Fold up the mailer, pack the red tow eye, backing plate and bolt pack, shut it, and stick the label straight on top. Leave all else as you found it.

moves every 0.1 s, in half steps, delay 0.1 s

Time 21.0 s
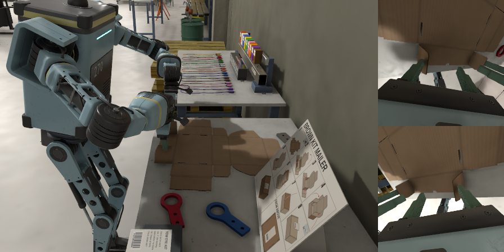C528 R478655519502595530494530405080e449588432 L481655569499595469495469405080e460595660

R576510438477500503500e522480516 L583512554526500500500
R595522459486500501500 L599522532516502500500
R600526472490500500500 L603526518509502498500
R601526477493500501500 L603526511506500498500
R600528478494500499500 L603528511506500498500e532498447
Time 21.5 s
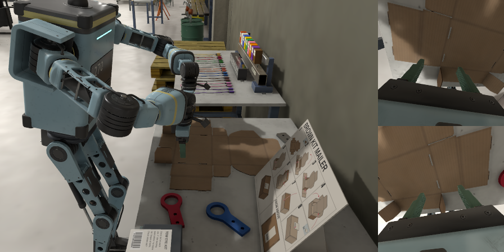C528 R498659506501599514494514401080e455586437 L502659580499599486494486401080e465593654

R600530478494500499500 L603528511507500499500e533496438
R598532479494500499500 L603530511e533502431
R588540482494500499500 L590540508504500499500e526508429
R573550486494500499500 L575550508e519514424
R547552491 L548550503503500498500
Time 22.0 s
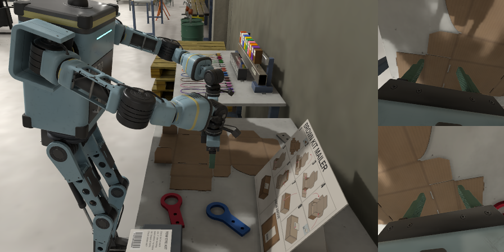C528 R525667500500600508494508401080e464589454 L529667583498600492494492401080e474593636

R519548498 L520548500
R501542502 L503540498
R500522503 L500522497
R501510504 L499510496
R501506507 L499506493
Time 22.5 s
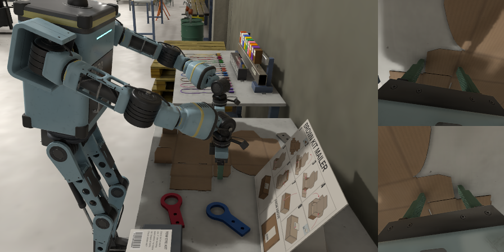C528 R531678499500600507494507400080e465595465 L536678583499600493494493400080e474597625

R500502510 L499502488
R501500514 L499500486
R501500514 L499500486
R500500516 L500500487
L499500486
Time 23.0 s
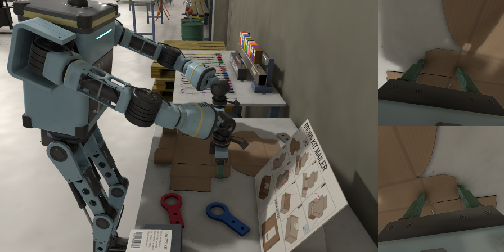C528 R531679501500600506494506400081e466595468 L535679581499600494494494400081e474598623

L499498486497500500500
hold
hold
R501494514 L499494486
R500486516 L499486486
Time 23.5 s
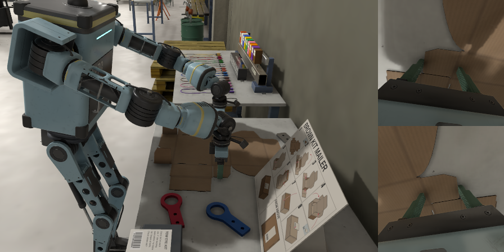C528 R531679501500600505494505400081e466595468 L536679581499600495495495400081e475598623

R501478517 L499478486
R499474518 L498474484
R500474520 L496474482
R500476523 L497476480
R500476523e505484496 L497476477
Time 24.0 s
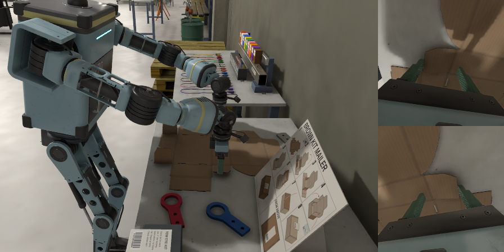C528 R531673502500600505494505400081e466593466 L535673580500600495495495400081e475596625

R500478526 L499478476
R500484523 L497484477
R500490520 L497490480
hold
hold
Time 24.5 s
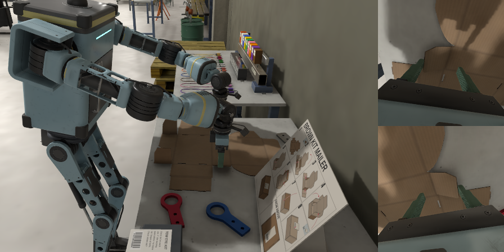C528 R531668504500600505494505400081e467589465 L535668578500600495495495400081e476593625

R500502513
hold
hold
hold
R499506496514500499500 L499504506486502501500
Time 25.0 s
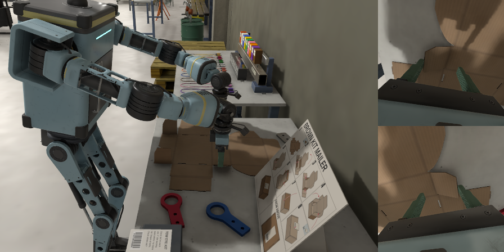C528 R531668505500600505494505400081e468589466 L535668577500600495495495400081e476593625

R498512478524500499500 L500510520476502501500
R499524476524500499500 L501524524476500501500
R500530480522500498500 L502532519478500502500
R499532488517500499500 L500532510483500501500
R499524496512500499500 L501522504487498500500
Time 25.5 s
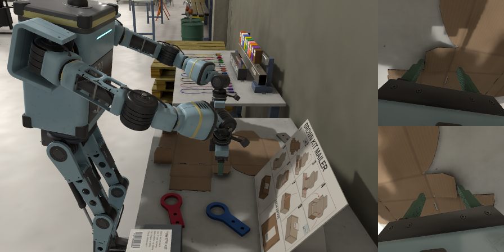C528 R531674500501597524494524403080e463595459 L535674582498597476494476403080e472599632

R502506509512500499500 L501506494490500500500
R501492517514500499500 L499492486487500500500e499498506
R501472517520500500500 L498472481480500500500e498494520
R499458518524500499500 L497456480476500501500
R499454528527500499500 L497452470473502501500
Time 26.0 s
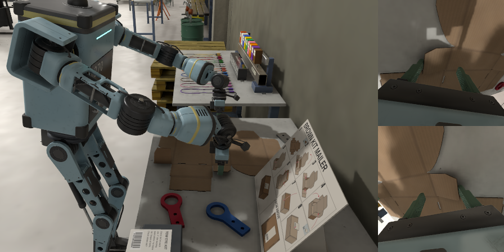C528 R531671502502593536494536407080e462596457 L536671580498593464495464407081e471599634

R500458538527500499500 L496458460471502502500
R501468550522498498500 L496468450477500503500
R502480552513498500470e507498512 L496482450486500501470
R503500559507500499500e513500530 L497500441
R504524563 L496522437
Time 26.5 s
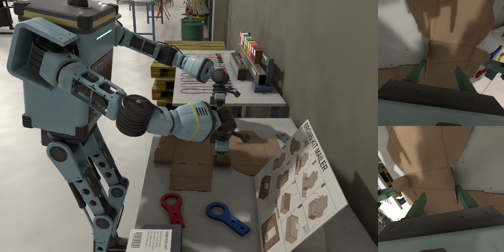C528 R532662513503585552495552415066e461596454 L535662569497585448495447415063e471599636

R501542560 L496540440
R503550549 L497552451
R502546532 L498546468
R501534517500500500500 L500534484
R501518507 L501518494
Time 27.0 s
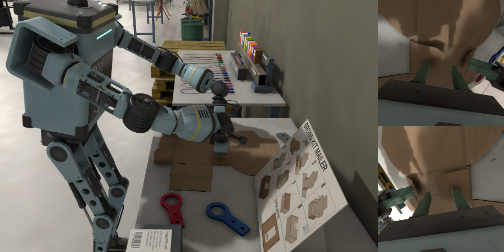C528 R532673526503585553495553415050e463600468 L534673556497585447495447415050e471603622

hold
hold
R498484504498500501530 L499484496501500502530
R498460501494500502500 L499458498506500501500
R500426487484500500500 L501426514514500499500e517456538
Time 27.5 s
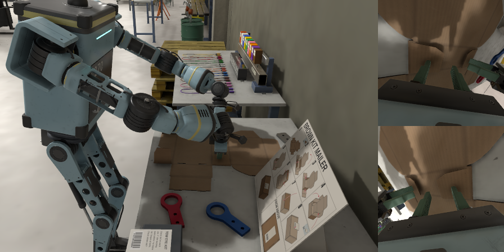C528 R532671527503586551495551414057e464601469 L534671555497586449495449414057e472604621

R496414465473500501500 L498414537527500499500
R485430435464500503500e512434450 L491430566537500499500
R473460410460500504500e502444445 L480462592543500500500
R459490402464500503500e488466436 L468492601536500500500
R448510408474500503500e474484431 L457510597524500499500
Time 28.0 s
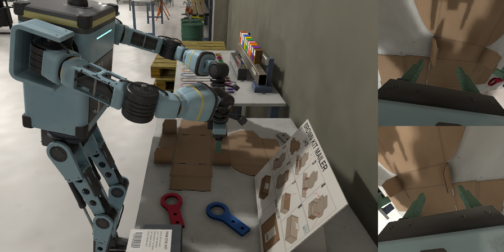C528 R528655511502597524494524403080e466586456 L531655572499597476495476403080e475591633

R436530415484500502500e463500427 L445530592517500499500
R434534422490500500500e456504428 L443534583511502501500
R434540425491500502500e453506433 L440538580508502501500
R436542428493498501500e453506440 L442540578508500501500
R441550437493500501500 L446552570506500501500
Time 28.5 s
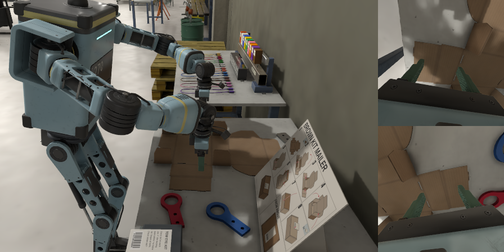C528 R510663489501599510494510401080e455585437 L516663596500599490494490401080e466590654

R451560447494500502500 L458560556504500499500
R471560469 L473562531
R493550491 L493548508
R500534503 L502532499501500502500
R501518504 L500518497
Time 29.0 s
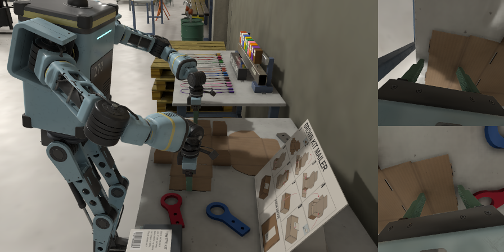C528 R502677480500600507494507400080e448590430 L509677606500600493494493400080e458595662

R501506504 L501508494
R499502508 L498502491
R501500514 L499500486
R501500517 L499500483
R501500517 L500500484
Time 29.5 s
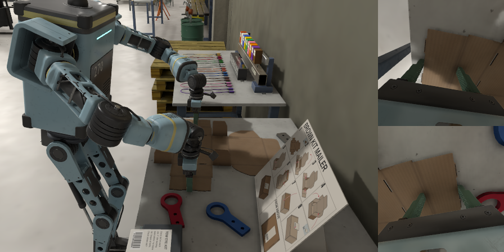C528 R502679482500600507494507400081e448591432 L509679604499600494494494400081e459596659

R499500518502500499500 L499500483
L498500481
hold
R502498519
hold
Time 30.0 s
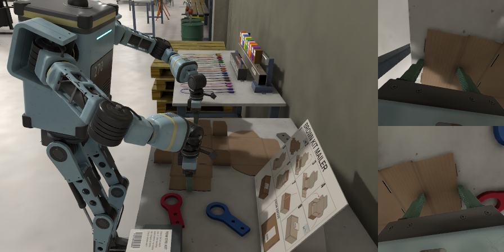C528 R502679482500600504494504400082e449591433 L509679604499600496495496400082e460596659

L499498483
R502492519 L498492481
R500486520 L498486481
R500478520 L498478481
R500474523 L498474478
R501472524 L499472476e506486501
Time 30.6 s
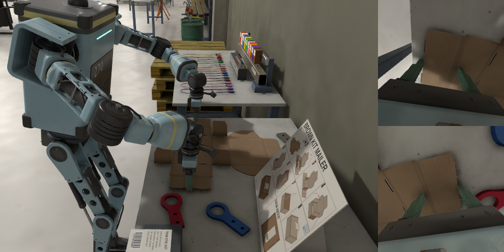C528 R502676482500600504494504400082e449590432 L509676604499600496495496400082e460595659

R501472527 L497472474
R501470530e508484501 L497472470
R503470533 L497472467
R503470536 L497472464
R501474537 L497474464
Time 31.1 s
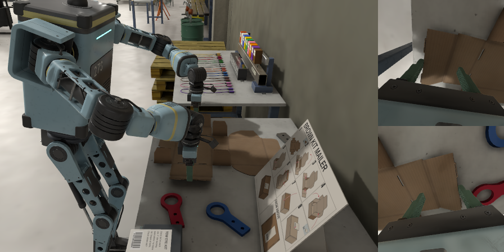C528 R502668485500600504493504400082e451586432 L509668601500600496495496400082e461592659

R503482533 L497482467
R503490526 L497490474
L498498484
R501502512
hold
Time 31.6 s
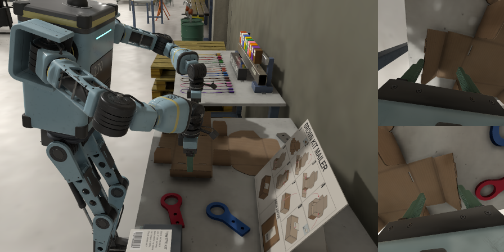C528 R502663490500600504493504400081e452585433 L509663596500600495495495400081e463591658

hold
R500510484517498499500 L498510517483502501500
R499518460529498498500 L501518540471502502500
R498532456533500497500 L502532544468500502500
R500538464533500497500 L503538533469500499500
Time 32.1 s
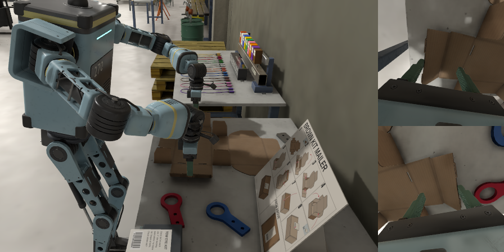C528 R502666485501598518494518402080e445587427 L509666601498598482494482402080e457592665

R499540476524500499500 L502540522474500500500
R500528490517500499500 L501528512481500502500
R500508510520500500500 L501508492480500500500
R502490522524502499500 L500490477476500501500
R501472524527500499500 L499472476473500501500
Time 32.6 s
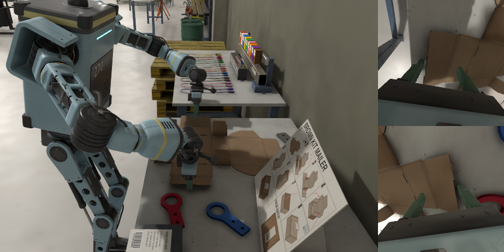C528 R502673482502593537494537407080e440591424 L509672604498593462494462408080e452595668

R500464523527500499460 L497464477473500501460e490494513
R499478518519500498460 L495478481483500501460
R499500511507498499460 L496498488494502502460
R500506503498500501460 L500506497501502502460
R500506503496500501460 L502508499504500499460
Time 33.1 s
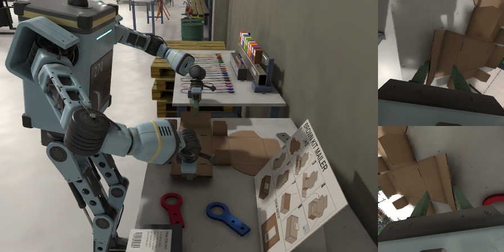C528 R502667485503585552495553415049e437592422 L509667601497585448495448415046e450595670

R498506501493500501465 L499508498507500499460
R498508501493500501500e508492504 L497508500507500502460
R498506501494500499500 L499506498506500501500
R500504500496500501500 L499504498
R500504500 L498504497
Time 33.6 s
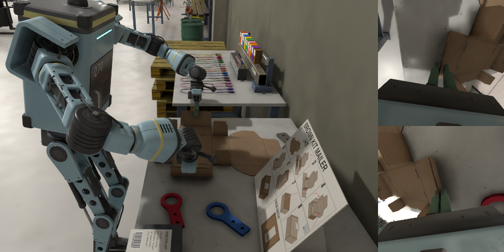C528 R502668485503588548495548412002e438591423 L509668601498588452495452412003e451595669

hold
L498502501503502500500
hold
hold
R501496502491500502500 L499496498508502501500
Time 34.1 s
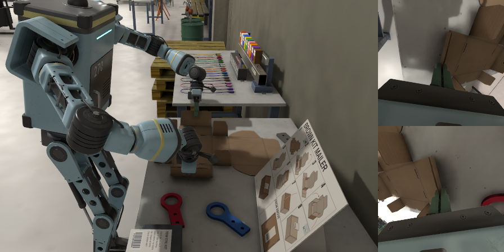C528 R502669485503588548495548412002e438591423 L509668601498588452495452412002e451595669

R501490504482500504500 L499490496518502501500
R500482510474502503500 L498484491526504500500
R500476513470502503500 L499478488532504498500
R504468518467500503500 L496472482534504498500
R503464523467502503500 L498466478534504498500
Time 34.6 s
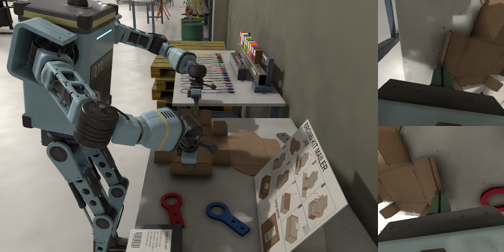C528 R502665487502595531494531405002e443587425 L508665599498595469495469405002e455592666

R502460529467502503500 L498460471534504498500
R502456539467502503500 L496456460532504498500
R502456552471502502500e557472560 L495456448527504499500
R502456562475502504500 L493458439524504499500
R503462569480502503500 L494464431520504500500e548482425
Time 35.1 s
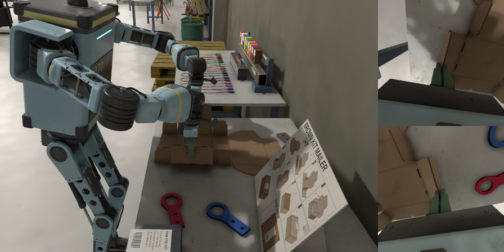C528 R503654496501600500494500400002e456580437 L508654590500600500495500400002e467587654

R503472572485502504500 L495472425516504500500
R502484562491502502500 L493484437510504500500
R503494546495502504540 L494496454504506499540
R503498526500502503540 L495500474500506500540
R500498510501502502540 L496502488497504500540
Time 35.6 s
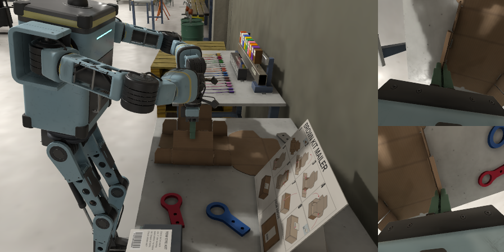C528 R504647512500599485495485401015e467577454 L507647574501599516494516401012e477584635

R497500502501502502528 L499500496497502500531
L499500498
hold
R500494500503500500500 L500496500498500501500
R500464497512500499500 L500466503488500501500
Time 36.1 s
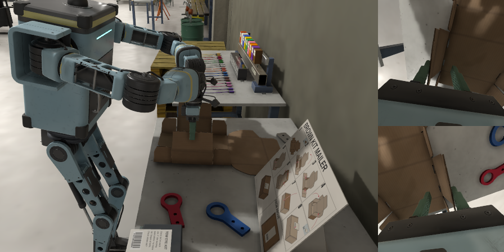C528 R504647512499599485494485401050e467577455 L507647573501599515493515401050e477584636

R499436493520500500500 L501436507480500500500
R499438493518500501500e486472460 L501436507483500501500
R499458496513500500500 L498458504487500503500
R499480498507500499500 L501480502
hold
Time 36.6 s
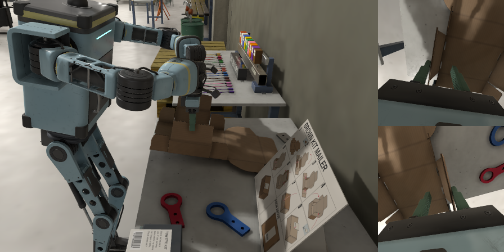C528 R504635511499600498493498400050e464572446 L507635574500600502493502400050e475581643

R500500500 L500500500
hold
hold
hold
R500508500 L500508500
R500520500 L500520500
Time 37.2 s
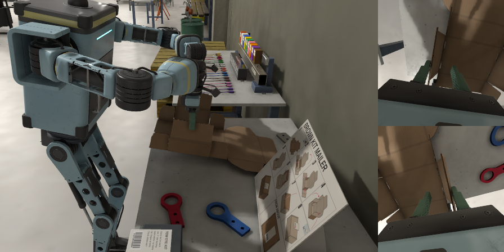C528 R504634511500600499493499400050e464572446 L507634574500600501493501400050e475580644

R500532500 L500532500
R500538500 L500538500e497510500
R500542500 L502540499
R502540499 L502538499
R500532500 L500534500
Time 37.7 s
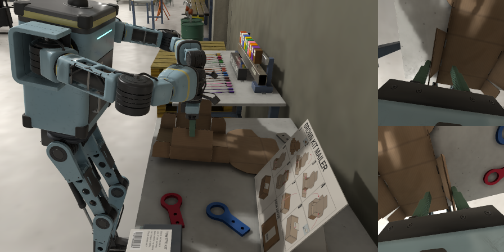C528 R504644511500600499493499400050e463578447 L507644574499600501493501400050e474584643

R500520500500500500540 L498522501499500498540
R500510490500500500540 L500510510499500498540
R500504480500500500540 L500504520500500500540
R498500466500500500537 L500498533500500500531
R496494460 L500494538
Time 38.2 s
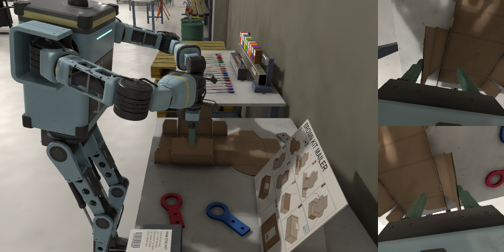C528 R504648509499600499493499400081e462579445 L507648577500600501493501400087e473586645

R492478471e487480474 L496480531
R490464487 L491466517
R492466496 L491466507
R493478498 L494478502
L498488501
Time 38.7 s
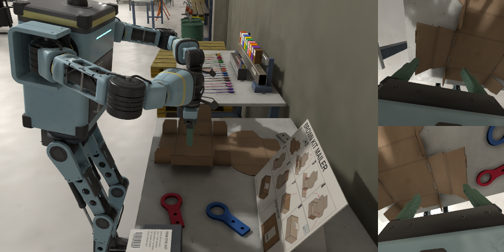C528 R502641502499600499493499400104e459575439 L505642583500600501493501400104e470582651

R499496498
hold
R500500500
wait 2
R492504503499500496460 L491502489500514500500
R482506506499500488460 L481506479500528500500
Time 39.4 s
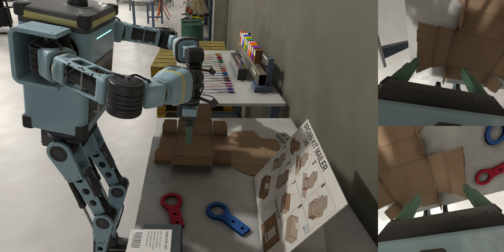C528 R501640502499600499493499400104e459574439 L505641583500600501493501400104e470582651

R470508511499500483460 L471512467500544500500
R463510514500500477460 L464514457500556500500e511502479
R460512514499500476473 L459514454500560500500e513502475
R461512515500498477500 L460514455500560500500e512504473
R461512515500498477500 L460516455498562501500e512506470
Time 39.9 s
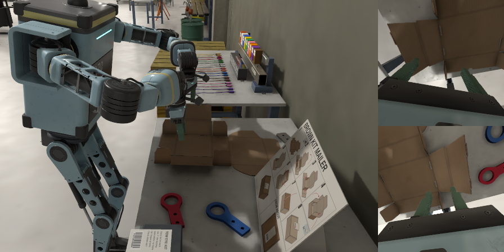C528 R492643506519598498494499400040e456577435 L496644573501600501447501415104e473584645

R460512514499500476500 L460516455498562501500
R460512514497500477500 L460516455500560500500
R461510515498500478500 L460516455500560500500
R461512515500500477500 L460516455500560500500
R463516514500500477500e501528514 L460518455500560500500
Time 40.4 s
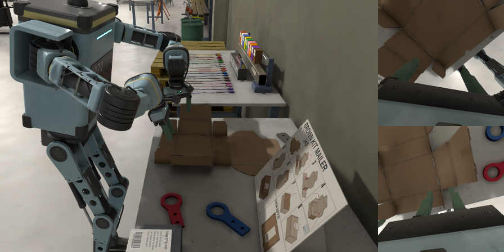C528 R481646510540592497494500400040e455584436 L485648560500600500409501459104e476586635

R464522513500498480500e504530518 L461528454498560501500
R469530512498498484500e499534518 L464546457498558501500
R479538506498500491500e495534514 L476572473500538500500
R490544503e492528506 L490586487500518500500
R497552500500500500500e492526503 L495578497
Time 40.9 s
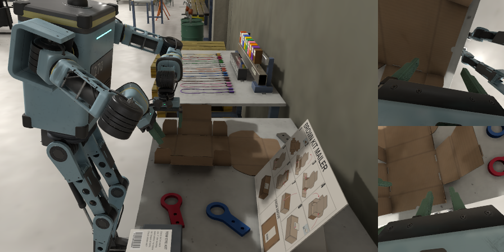C528 R474652513553585497495500400040e455590439 L476659551500600500400500503104e477590627

R507546499e492518503 L500550500
R509544498e492518503 L500538500
R507544499e494518505 L500536500
R507536499e497514505 L499530498
R507522499500500500460 L503518500
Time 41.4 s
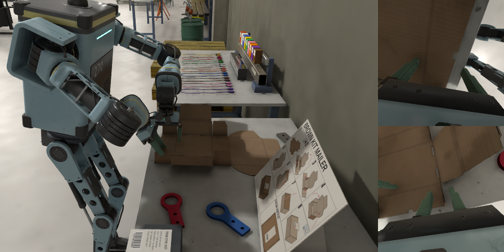C528 R475666513553585497495500400040e453597441 L475675550500600500400500506104e474598624

R503512500 L501510502
hold
hold
hold
hold
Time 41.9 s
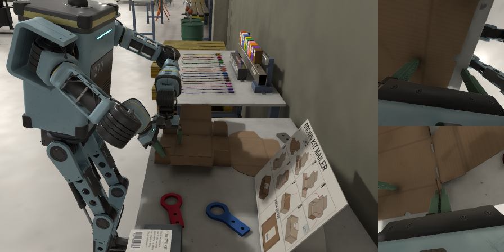C528 R475669513553585497495500400002e452598441 L476677550500600500400500506104e474599624

hold
hold
R504498499501500512500
R509494498501502524500
R516492498502502539500
R520492500501500550500e523454500
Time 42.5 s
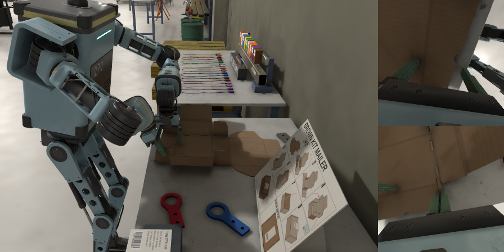C528 R477668512542591498495500400002e453595440 L476677550500600500400500506104e474599624

R523494500502500554500e526458510
R523496500503502556500
R522498498503502559500
R522500498502500557500 L502500499500500500460
R523504500502500554500 L507500499500500500460
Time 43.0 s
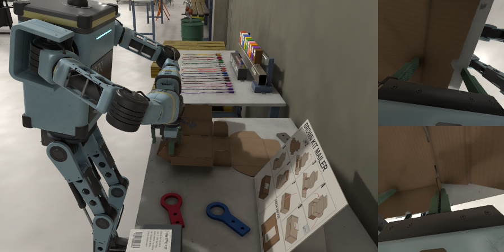C528 R483666512492600500495500400002e459586443 L476677550500600500400500506104e474599624

R521506501502502554500 L514498499500500500460
R518508501503502549500 L520498500500500500462
R513506500501500537522 L523500497
R507504499500500520500 L523500497
R502502499501500507500 L522500498500500500460
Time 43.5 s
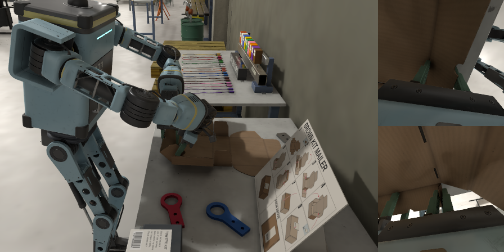C528 R489667512450587503494500400023e465591459 L481677550500600500400500506051e474599623

L520500500500500500490
L517510502500500500490
L507520502501500504490
L507514502501500504490
L494518502502500506490
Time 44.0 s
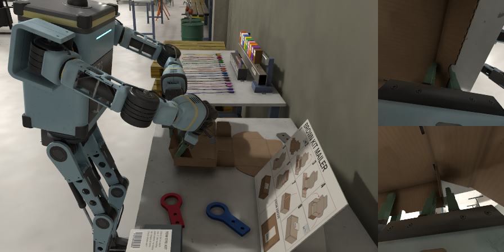C528 R488667512450586503494500400024e465592460 L486676549502600500400502506027e475598622

L496512501501500504472
hold
L490514503
hold
hold
R514476499 L491518505
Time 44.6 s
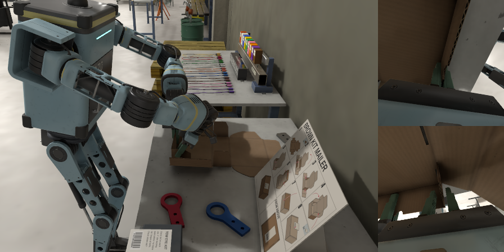C528 R488667512450587503494500400024e465592459 L486676549502600500400502506002e475598622

R527454499 L491524505
R533444500e515464506 L491530505
R533450500502496499540 L491536505
R542464498507476489540
R548480500514454479540
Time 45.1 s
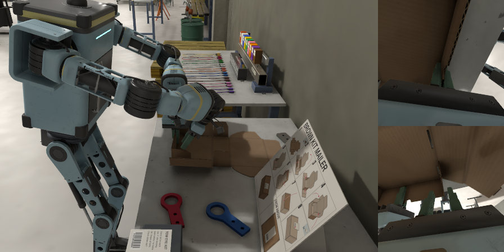C528 R495656512451587503498502400039e467585461 L486676549502600499400502506002e475598622

R551486501519444472540
R552486502519442472535
R554486501517442474500
R552488502519442475500e503480495
R554490498516440478500
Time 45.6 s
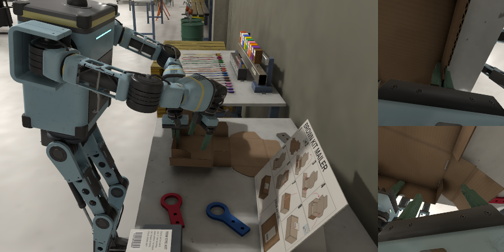C528 R510652512476597499556512418096e469580461 L486676549502600499400502506002e475598622

R558492496512440480500
R559500494509438483500
R559504492508436484500
R558506490506436485500
R558514490505438486500
